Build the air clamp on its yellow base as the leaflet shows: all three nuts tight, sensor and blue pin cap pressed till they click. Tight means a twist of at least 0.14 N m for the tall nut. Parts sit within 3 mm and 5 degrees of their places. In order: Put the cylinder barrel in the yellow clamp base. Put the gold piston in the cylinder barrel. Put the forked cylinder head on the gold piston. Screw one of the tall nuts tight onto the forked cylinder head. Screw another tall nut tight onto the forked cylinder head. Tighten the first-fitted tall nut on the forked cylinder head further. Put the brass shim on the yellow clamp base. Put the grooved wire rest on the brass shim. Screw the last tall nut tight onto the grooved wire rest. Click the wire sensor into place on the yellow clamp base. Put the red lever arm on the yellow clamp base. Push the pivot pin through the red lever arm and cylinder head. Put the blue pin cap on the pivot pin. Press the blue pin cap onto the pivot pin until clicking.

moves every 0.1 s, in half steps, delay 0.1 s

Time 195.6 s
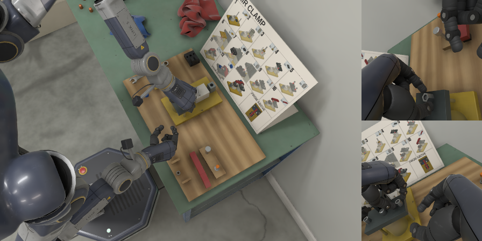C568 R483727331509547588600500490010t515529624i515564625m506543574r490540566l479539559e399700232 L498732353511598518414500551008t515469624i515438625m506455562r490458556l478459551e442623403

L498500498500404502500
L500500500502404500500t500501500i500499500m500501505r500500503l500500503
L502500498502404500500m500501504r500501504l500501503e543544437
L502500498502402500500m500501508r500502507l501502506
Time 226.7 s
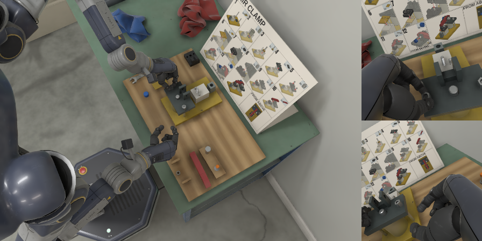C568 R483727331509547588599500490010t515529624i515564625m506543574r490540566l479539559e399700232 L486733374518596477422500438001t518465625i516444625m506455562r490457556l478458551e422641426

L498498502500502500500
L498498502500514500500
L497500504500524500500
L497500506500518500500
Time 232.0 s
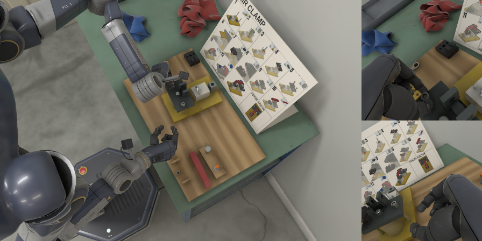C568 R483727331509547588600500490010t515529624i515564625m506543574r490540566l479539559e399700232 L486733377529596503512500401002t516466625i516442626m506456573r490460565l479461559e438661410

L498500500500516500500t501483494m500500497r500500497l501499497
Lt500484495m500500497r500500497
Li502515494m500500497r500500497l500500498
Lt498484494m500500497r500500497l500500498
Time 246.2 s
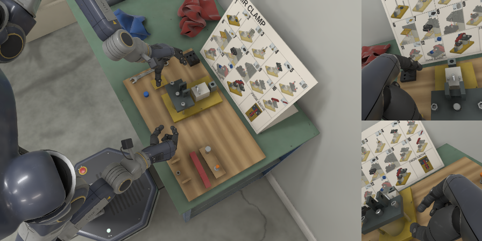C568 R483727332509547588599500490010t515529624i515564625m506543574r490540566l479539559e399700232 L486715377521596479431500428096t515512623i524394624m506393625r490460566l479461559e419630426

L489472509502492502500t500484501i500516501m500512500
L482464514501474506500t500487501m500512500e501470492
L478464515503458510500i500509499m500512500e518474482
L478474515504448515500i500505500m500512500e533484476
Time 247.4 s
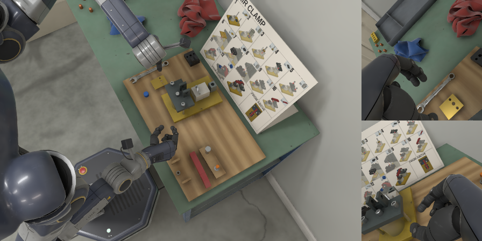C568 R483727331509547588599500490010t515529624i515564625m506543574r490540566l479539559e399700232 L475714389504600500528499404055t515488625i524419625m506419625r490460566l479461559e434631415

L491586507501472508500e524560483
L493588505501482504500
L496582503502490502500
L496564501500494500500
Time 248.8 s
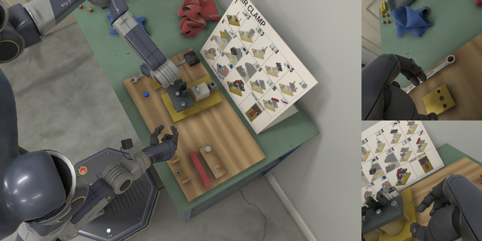C568 R483727331509547588599500490010t515529624i515564625m506543574r490540566l479539559e399700232 L473745391499600502548502413054t515488624i524419625m506418625r490460566l478461560e440654410

L498538500
L496526499
L498512500
hold
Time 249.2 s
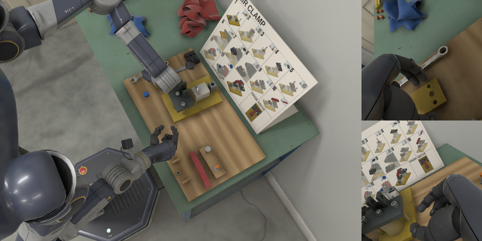C568 R483727331509547588599500490010t515529624i515564625m506543574r490540566l479539559e399700232 L473754391498600502548502412054t515488624i524419625m506418625r490460566l478461560e441660408

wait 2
L498500500t500494500i500505500m500505500
hold
Li500505500m500505500
L498498500t500496500i500505500m500505500
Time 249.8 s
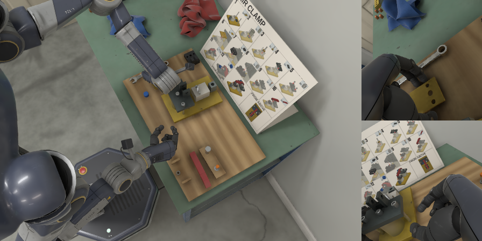C568 R483727331509547588599500490010t515529624i515564625m506543574r490540566l479539559e399700232 L473755391499600502548502412047t515484624i524422625m506422625r490460566l478461560e441660408

Lt500497500i500505500m500505500
Lt500497500m500505500
Lt500498500i499500500m500501500
Lt500493499i500501500m500502499r500500498l501500498
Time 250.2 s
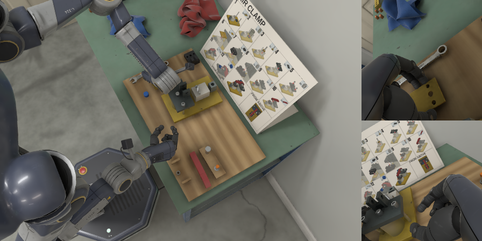C568 R483727331509547588599500490010t515529624i515564625m506543574r490540566l479539559e399700232 L473754391499600502548502412042t515483624i524426625m506426626r490460566l478461560e441660408

Lt500492499i500502500r500500497
Lt500492499i500504500m500504499l501500497
Lr500500497l501500497
Li499505499m500505499r500500497
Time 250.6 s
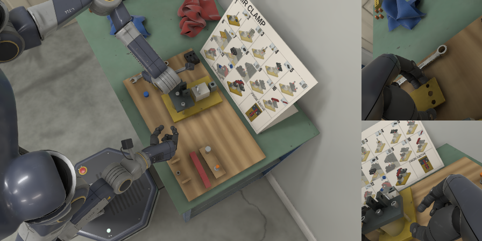C568 R483727331509547588599500490010t515529624i515564625m506543574r490540566l479539559e399700232 L473754391499600502548502412041t515481624i524426626m506426625r490460563l479461557e441660408

Lr500500497l500500498
L498492500i500504499r500500497l500500498
L500476498
L500458498502502500500e501470506
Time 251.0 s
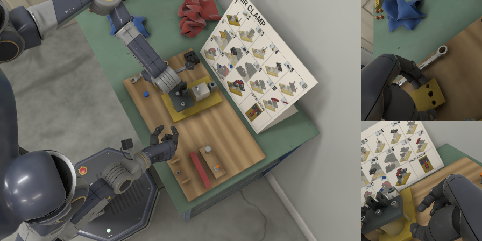C568 R483727331509547588599500490010t515529624i515564625m506543574r490540566l479539559e399700232 L473753391499600502548502412040t515482624i524427625m507426625r490460560l479461554e441660408

L500444498502504500500r499499499l500499499e501460508
L502432498500510500500e499454510
L506424497500520500500e494446513
L509426495500530500500t501492499r500499499l500499499e494446513
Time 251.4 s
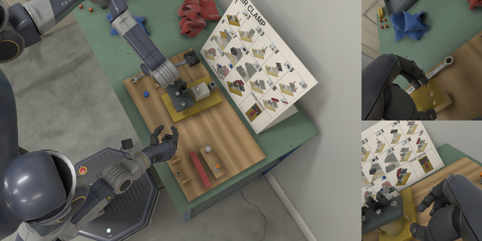C568 R483727331509547588600500490010t515529624i515564625m506543574r490540566l479539559e399700232 L474740390499600502542503409040t515482624i524427625m507426625r490459559l479460553e441652410

L511434495500540500500e488446513
L515442494500550500500e489444509
L519452492500556500500e487450508
L523460493500558500500e485452508
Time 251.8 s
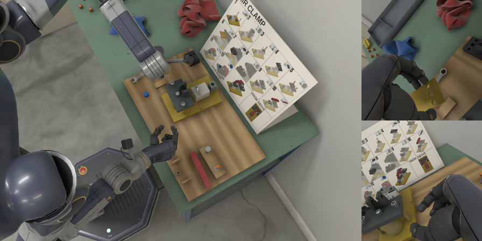C568 R483727331509547588600500490010t515529624i515564625m506543574r490540566l479539559e399701232 L477726389500600503510503400040t515482624i524426625m507426625r490459558l478459552e438639412

L523470491500562500500e483460510
L524474489500564500500e478466513
L526478489500564500500e474468517
L528484489500564500500e471474518
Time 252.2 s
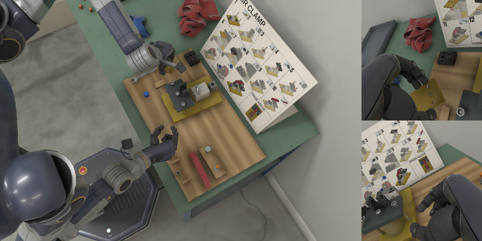C568 R483727331509547588600500490010t515529624i515564625m506543574r490540566l479539559e399700232 L483720387500600503462503407040t515482624i524426625m507426625r490459558l478459552e435630414

L528488489500564498500e469476518
L528490489498564498500e467478518
L528492489498564500500e467480518
L530492490500564500500e467484520
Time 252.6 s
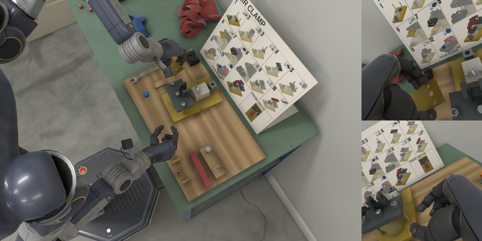C568 R483727331509547588600500490010t515529624i515564625m506543574r490540566l479539559e399700232 L490717385502600502422503437040t515482624i524426625m507426625r490459558l478459552e428624418

L530494488498566498500e469494518
L530498488498566498500e469510524
L530500490500564500500e480506516
L527500491498558500500e492496503
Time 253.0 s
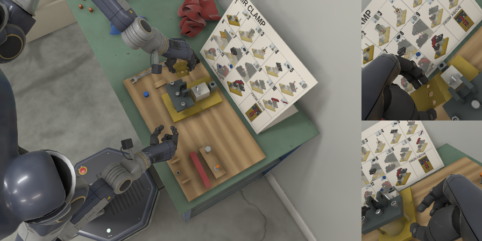C568 R483727331509547588600500490010t515529624i515564625m506543574r490540566l479539559e399700232 L496717382502600501402502483040t515482624i524426625m507426625r490459558l478459552e422623422

L523500493498550500500e498498500
L519500492498544500500
L517502492500540498500
L517502492500536498500e498532512
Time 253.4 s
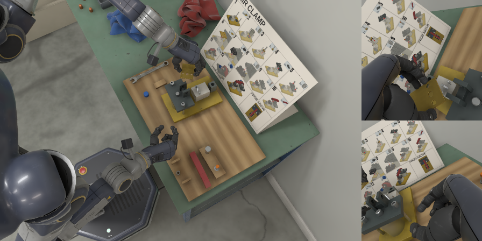C568 R483727332509547588599500490010t515529624i515564625m506543574r490540566l479539559e399700232 L502717380502600499402502520040t515482624i524426625m507426625r490459558l478459552e421622422

L513504494500536500500e484574532
L513502496500536500500e477594535
L515506494500542498500e482614526
L519510492500554498500e497622508
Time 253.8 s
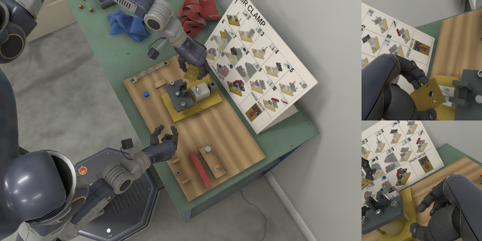C568 R483727332509547588599500490010t515529624i515564625m506543574r490540566l479539559e399700232 L506718379502600499411503546040t515482624i524426625m507426625r490459558l478459552e419634427

L521516491500562500500
L522524489500564500500
L520534488500558498500
L513542492500546498500
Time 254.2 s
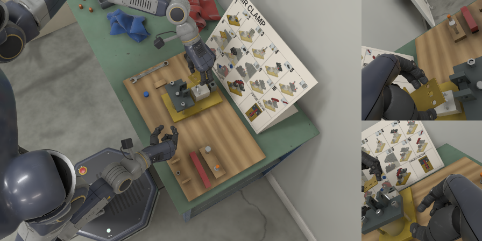C568 R483727332509547588599500490010t515529624i515564625m506543574r490540566l479539559e398700232 L511723377501600497440503580040t515482624i524426625m507426625r490459558l478459552e423657424

L507542495500532498500
L504534497500518498500
L502522498e516508486
L500510500
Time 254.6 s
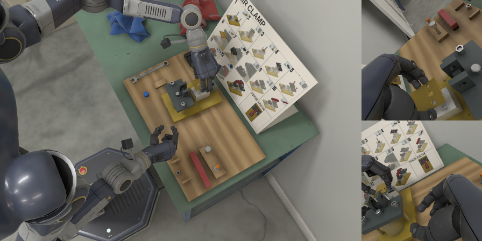C568 R483727331509547588599500490010t515529624i515564625m506543574r490540566l479539559e398700232 L513732376502600496458504591040t515482624i524426625m507426625r490459558l478459552e430666417

L498500500502500500500
hold
hold
hold
L500508498502500498500
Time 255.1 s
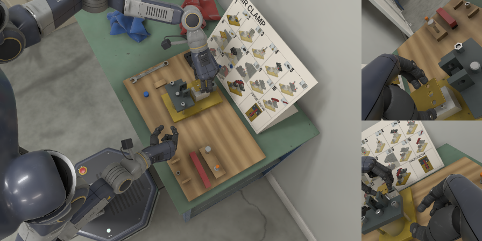C568 R483727331509547588599500490010t515529624i515564625m506543574r490540566l479539559e398700232 L513732376501600497458503591040t515482624i524426625m507426625r490459558l478459552e431665416

L500516498504498499500
L498516500
L498514500
L498512500
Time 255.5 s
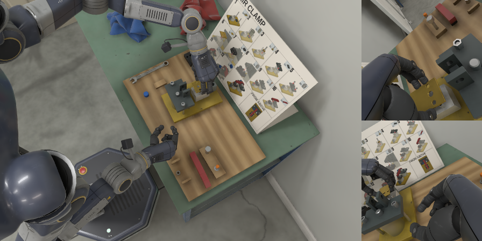C568 R483727331509547588599500490010t515529624i515564625m506543574r490540566l479539559e399700232 L513735376502600499458502591040t515482624i524426625m507426625r490459558l478459552e431666416

L498510500
L498510500
L498508498
L498504498
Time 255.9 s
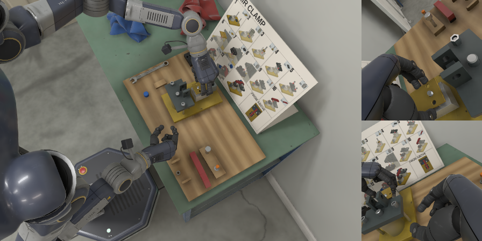C568 R483727331509547588599500490010t515529624i515564625m506543574r490540566l479539559e399700232 L513738377502600499458502591040t515482624i524426625m507426625r490459558l478459552e431668415

hold
hold
L498508500502500500500
L498516500
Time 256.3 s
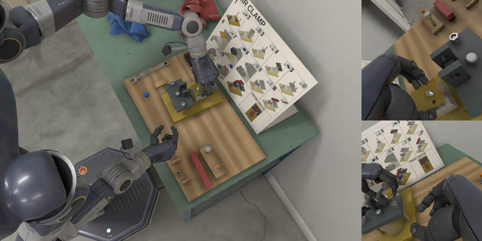C568 R483727331509547588599500490010t515529624i515564625m506543574r490540566l479539559e399700232 L513739376502600499458502591040t515482624i524426625m507426625r490459558l478459552e431669415

L498516500
L498510500
hold
hold
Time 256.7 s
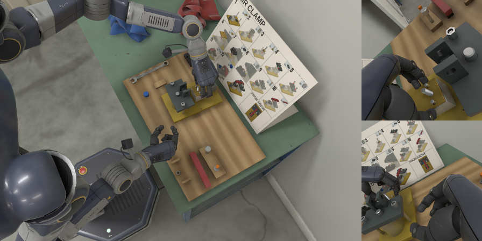C568 R483727331509547588599500490010t515529624i515564625m506543574r490540566l479539559e399700232 L513742377501600500458501591040t515482624i524426625m507426625r490459558l478459552e431670414

hold
Lt502492499m499503499r500499499
Lt501494499i499503499
L498500500t500498500i500501500m500501500r500499500
Lt499501500i500499500m501499500r500501501
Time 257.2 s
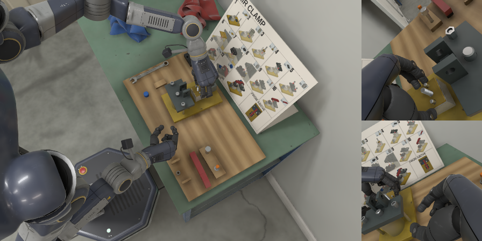C568 R483727331509547588599500490010t515529624i515564625m506543574r490540566l479539559e399700232 L513742377502600500458501591040t516482624i524426625m506426625r490458557l478459552e431670414

Lt499502500i500498500m501498500
Lt500503500i500497500m500496500
Lt500504500i500496500m500495500
Li500495500m500495500r500500502l500501503
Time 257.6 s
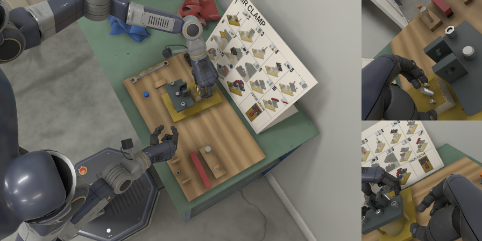C568 R483727331509547588599500490010t515529624i515564625m506543574r490540566l479539559e399700232 L513743377502600500458501591045t516484624i524424625m507424625r490459558l478459552e431671413

Lr500502503l500501504
Li500498500r500501506l500501503
hold
Ll500500502
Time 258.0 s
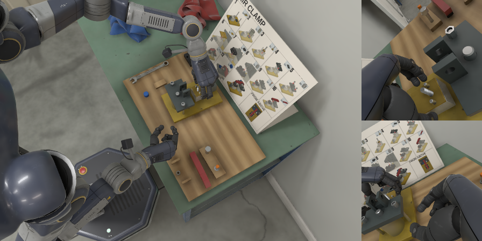C568 R483727331509547588599500490010t515529624i515564625m506543574r490540566l479539559e399700232 L513743377502600500458501591053t516487624i524420625m507419626r490460561l478460556e431671414

Lr500500502
Lr500500502
Ll501500502
Ll501501502
L498496500t499502500i500498500m500498500l501500501
L498484500l500500501
